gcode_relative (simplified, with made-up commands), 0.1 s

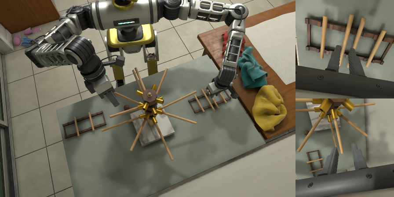R 520 -67 402, 30 24 -92, 87 32 36, 30. L 403 407 57, 0 0 -100, 25 -97 0, 19. Base. Camera 810 37 1005, -42 2 -91, 12 99 -4

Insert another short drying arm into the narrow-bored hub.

T2 G91 G1 X0.1 Y-0.1 Z-11.1
